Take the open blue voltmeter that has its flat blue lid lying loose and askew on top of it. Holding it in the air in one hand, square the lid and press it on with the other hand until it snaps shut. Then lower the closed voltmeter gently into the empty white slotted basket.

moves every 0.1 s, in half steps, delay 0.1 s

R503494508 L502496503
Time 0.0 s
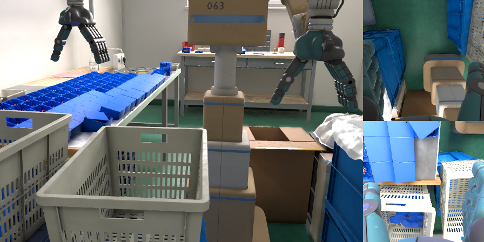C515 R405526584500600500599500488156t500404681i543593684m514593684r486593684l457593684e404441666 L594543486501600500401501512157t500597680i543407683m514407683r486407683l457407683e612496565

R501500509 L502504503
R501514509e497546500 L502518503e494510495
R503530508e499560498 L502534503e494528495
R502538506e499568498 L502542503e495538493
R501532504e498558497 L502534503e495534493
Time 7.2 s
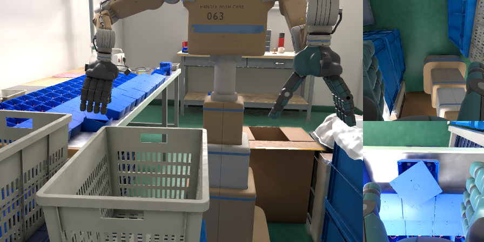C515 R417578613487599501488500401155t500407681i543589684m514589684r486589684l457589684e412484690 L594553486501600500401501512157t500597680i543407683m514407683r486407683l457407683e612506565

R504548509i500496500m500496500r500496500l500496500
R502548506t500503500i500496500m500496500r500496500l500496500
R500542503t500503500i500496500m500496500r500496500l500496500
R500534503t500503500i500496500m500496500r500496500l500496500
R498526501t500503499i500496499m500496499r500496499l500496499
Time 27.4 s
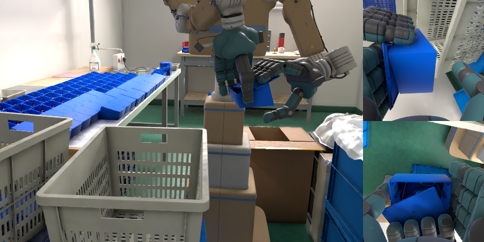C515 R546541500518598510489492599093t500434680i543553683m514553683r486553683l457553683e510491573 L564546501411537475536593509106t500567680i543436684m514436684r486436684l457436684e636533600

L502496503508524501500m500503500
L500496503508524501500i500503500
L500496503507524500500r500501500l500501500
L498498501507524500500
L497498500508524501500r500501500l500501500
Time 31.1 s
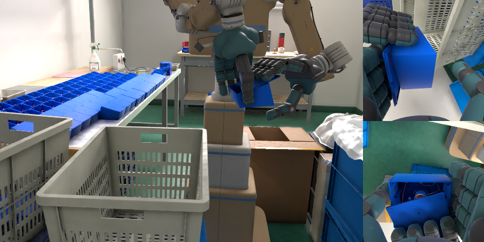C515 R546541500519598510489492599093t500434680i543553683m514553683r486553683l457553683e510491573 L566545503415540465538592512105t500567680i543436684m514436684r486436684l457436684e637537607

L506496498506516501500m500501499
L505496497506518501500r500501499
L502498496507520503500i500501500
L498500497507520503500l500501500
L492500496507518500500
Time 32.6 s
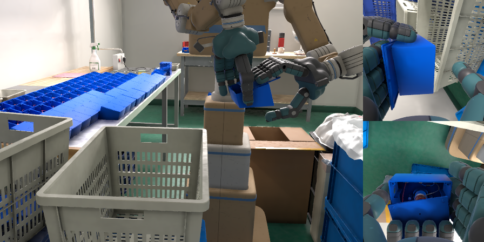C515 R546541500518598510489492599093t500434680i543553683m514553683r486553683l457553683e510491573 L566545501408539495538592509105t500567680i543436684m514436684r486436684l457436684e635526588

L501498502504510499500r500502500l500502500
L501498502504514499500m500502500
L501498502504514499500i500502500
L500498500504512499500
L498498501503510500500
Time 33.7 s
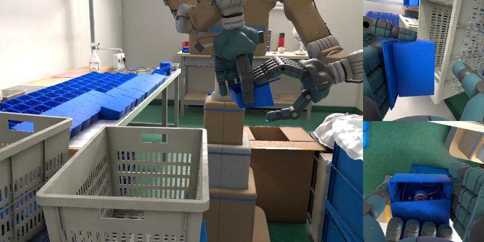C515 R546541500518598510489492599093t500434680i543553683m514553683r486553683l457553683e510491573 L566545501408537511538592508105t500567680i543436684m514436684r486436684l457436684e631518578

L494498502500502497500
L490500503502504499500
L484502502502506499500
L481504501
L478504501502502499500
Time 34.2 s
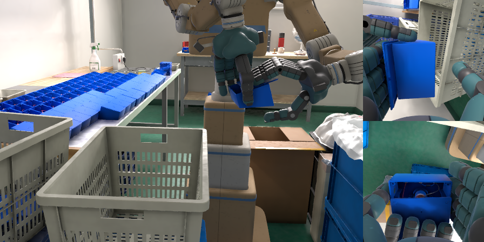C515 R545542500518598510489492599093t500434680i543553683m514553683r486553683l457553683e510491573 L564546500408537514538592507105t500567680i543437684m514437684r486437684l457437684e629516575

L480504502
L484502502499500498500i500501500
L488502504499500498500
hold
hold
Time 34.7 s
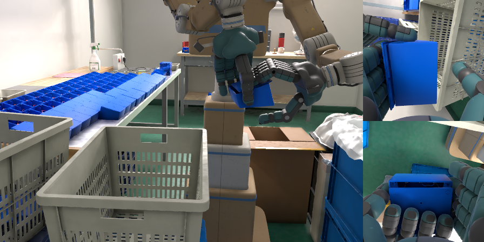C515 R546541500519598510489492599093t500434680i543553683m514553683r486553683l457553683e510491573 L560547500408536515538592508105t500567680i543437684m514437684r486437684l457437684e626515573

Lm500501500
hold
L499498506502500499500r500501500
L499500508507498500500
L498500511510496500500
L498500511507496500500l500501500
L497500507i500501500
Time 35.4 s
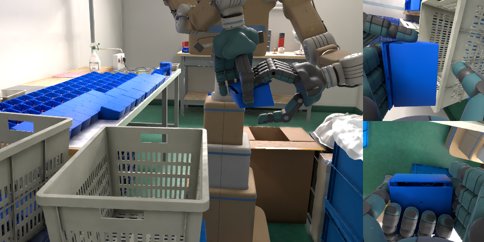C515 R546542500519598510489492599093t500434680i543553683m514553683r486553683l457553683e510491573 L560547500408535516537592512105t500567680i543436684m514436684r486436684l457436684e625515574

L496502505i500501500m500501500
Li500501500
L493502505502502499500i500501500m500501500
L491504504r500502500l500502500
L491504504i500501500
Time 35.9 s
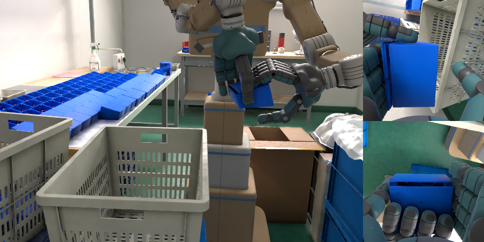C515 R546542500519598510489492599093t500434680i543553683m514553683r486553683l457553683e510491573 L560547500408535516537592513106t500567680i543436683m514436683r486436683l457436683e625515573

L492504506
L492504506r500503500l500503500
L492504506
L492504503m500502500
Lm500503500r500504500l500504500
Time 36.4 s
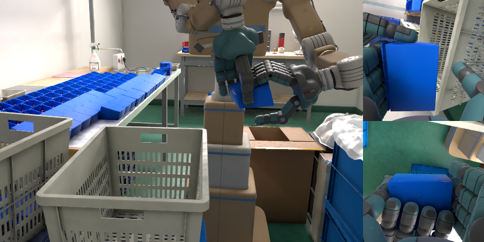C515 R545542500519598510489492599093t500434680i543553683m514553683r486553683l457553683e510491573 L558548500408534517536592513106t500567680i543435683m514435683r486435683l457435683e624515573

L497502500
Lm500503501
L500502500
L500502500m500503501
Lr500505501l500505501
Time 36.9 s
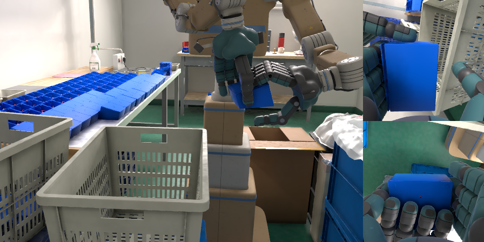C515 R545542500519598510489492599093t500434680i543553683m514553683r486553683l457553683e510491573 L558549499407534517536592512106t500567680i543435683m514435683r486435683l457435683e623514572

Lm500504501
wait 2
Lt500485500i500499500m500499500r500499500l500499500
Lt500471501i500499500m500499500r500499500l500499500
Lt500471500i500501500m500501500r500501500l500501500
Lt500467495i500499500m500499500r500499500l500499500
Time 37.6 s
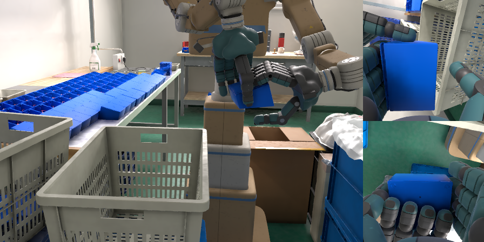C515 R545542500519598510489492599093t500434680i543552683m514553683r486553683l457552683e510490573 L558549499408534517536592512098t500557681i543434683m514434683r486434683l457434683e623513571

Lt500467492i500520500m500520500r500520500l500520500
Lt500469490
Lt500473490
Lt500475490i500512500l498510500
Lt500473487l497510500
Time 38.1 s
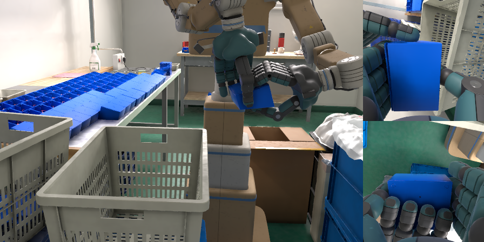C515 R546542500519598511489491599093t500433680i543552683m514552683r486552683l457552683e510490573 L558548499407534517536593511055t500522676i543442684m514442684r486442684l457442684e623513571

Lt500474486l496510500
Li501515500m501514500r501514500l496512500
Lt500477487i501516500m501516500r501516500l495513500
Li501517500m501516500r501516500l494513500
L502506503501500492500t500478488i501517500m501517500r501517500l493513500
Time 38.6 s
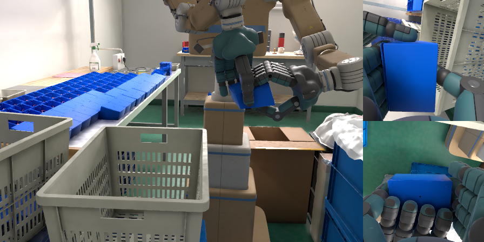C515 R546542500520597510489492599093t500433680i543552683m514552683r486552683l457552683e510491573 L558548499407533517535593512053t500518674i543439684m514439684r486439684l457439684e623513571

L502508503499500491500i501517500m501517500r501517500l493512500
L504512502495502493500i502517500m502517500r502517500l492512500
L505514504493502493500i502517500m502517500r502517500l491512500
L505516504489504491500i502517500m502517500r502517500l491511500
L508518504487504492500i502517500m502517500r502517500l490511500
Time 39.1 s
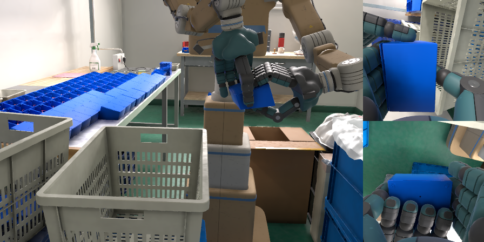C515 R546542500520598509490493599093t500433680i543552684m514552684r486552684l457552683e510492574 L558549499407533517535593508054t500517674i543438684m514438684r486438684l457438684e623513571

Rt500537497m500484498r500484498l500484498 L506518505489504491500t500479489i502518500m502517500r502517500l489511500
L506516505489504491500t500478488i500516500m500516500r500516500l500516500
L506514505
hold
hold
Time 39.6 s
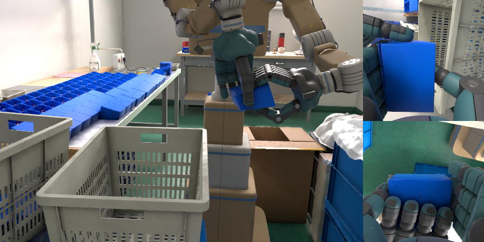C515 R546543500520598506491495599093t500433680i543552684m514552684r486552684l457552684e510495575 L558550498408534517535593503053t500516673i543437684m514437684r486437684l457437684e622512570

Lt500484498
hold
Lt500484498
Lt500483496
L503512508t500483496
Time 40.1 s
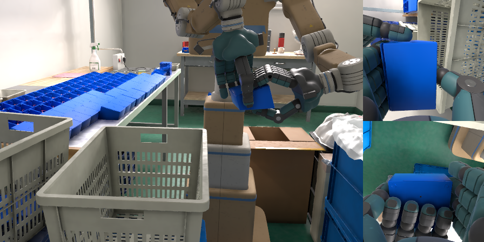C515 R546543500519598507490495599093t500433680i543552684m514552684r486552684l457552684e510494575 L559550498408535517536593502055t500517678i543437684m514437684r486437684l457437684e622512570

Lt500483496
Lt500483496
Lt500483496
Lt500483496
Lt500483496
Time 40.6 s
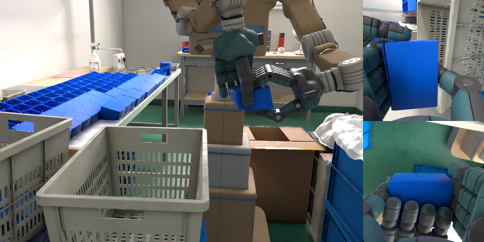C515 R546543500518598508490494599093t500433680i543552684m514552684r486552684l457552684e510493574 L559550498408536517537593501055t500517681i543437684m514437684r486437684l457437684e622512570

Lt500483496
Lt500483497
Lt500482490
Lt500476487
hold
hold
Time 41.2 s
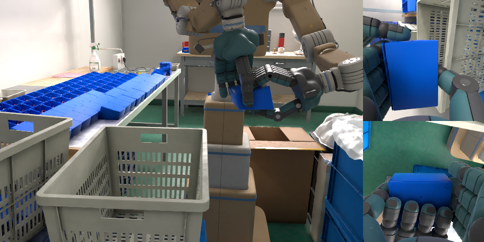C515 R546543500518598508490494599093t500433680i543552684m514552684r486552684l457552684e511493574 L559550498408536517536593501054t500516682i543437684m514437684r486437684l457437684e622512570

hold
hold
hold
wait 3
L503512508494500492500
L502512506491502491500
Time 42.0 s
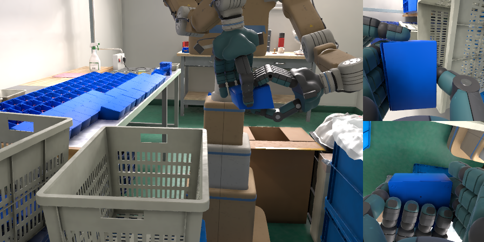C515 R546543500519598508490494599093t500433680i543552684m514552684r486552684l457552684e510493574 L559550498408535517536593501054t500515681i543436684m514436684r486436684l457436684e622512570

L502512506488504494500
L502514506485504493500
L503514508484504492500
L503512508481504491500
L503512508480506492500
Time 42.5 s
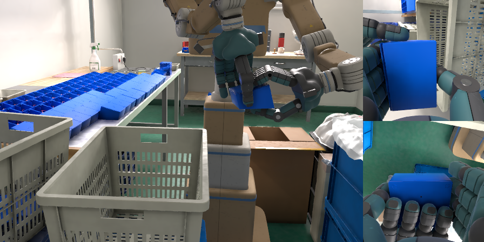C515 R546543500519598506490495599093t500434680i543553684m514553684r486553684l457553684e510495575 L559550498408536516536593497054t500515681i543436684m514436684r486436684l457436684e622512570

R496484508 L502514506480506492500
L502510506480506492500
L502508506481504494500t500477489
L503506505
L504504502482504496500
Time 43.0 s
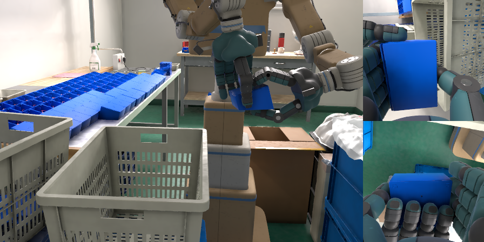C515 R545544501519598506491495600093t500434680i543553684m514553684r486553684l457553684e510496576 L559552498409539516538592491054t500516681i543436684m514436684r486436684l457436684e622513571

L504500502
hold
Lr500517500
Lm500517500
L504502502487502495500i500517500
L505502504489502495500
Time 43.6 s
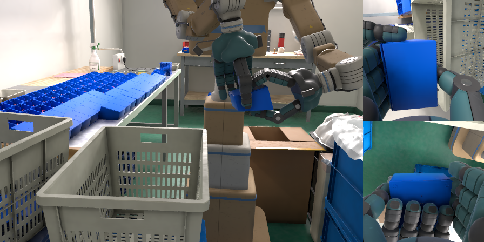C515 R545544501519598506492495600093t500434680i543553684m514553684r486553684l457553684e510497576 L559552498409539516538592491054t500516682i543436684m514436684r486436684l457436684e622513571

L505502504492500496500
L505506504496500498500
L505510507498498497500
L506516508501498494500i500518500m500518500r500518500
L505520511505498494500
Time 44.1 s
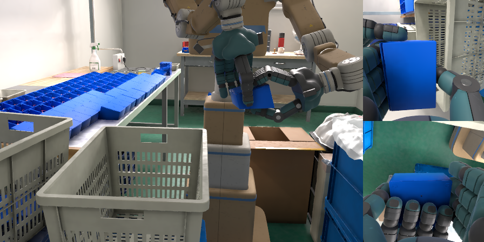C515 R546543500519598506490496599093t500434680i543553684m514553684r486553684l457553684e510495575 L559551498409537516537593495054t500515681i543436684m514436684r486436684l457436684e622512570

L504518509505496494500
L504518509505496494500
L504516509505496494500
hold
L505516507
